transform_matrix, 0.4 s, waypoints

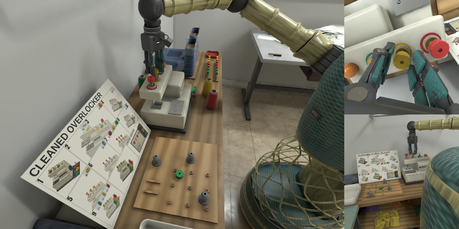R 859 -133 244, 0 0 -100, 69 72 0, 36. Base. Camera 750 582 617, 4 -75 -66, -100 -5 0
matrix: -0.719 0.695 -0.002 0.859 0.695 0.719 0.001 -0.133 0.002 0.000 -1.000 0.244; gripper: 0.036
base: 0.000 0.000 0.000

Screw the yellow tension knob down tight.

matrix: -0.997 -0.075 -0.002 0.859 -0.075 0.997 0.000 -0.132 0.002 0.000 -1.000 0.245
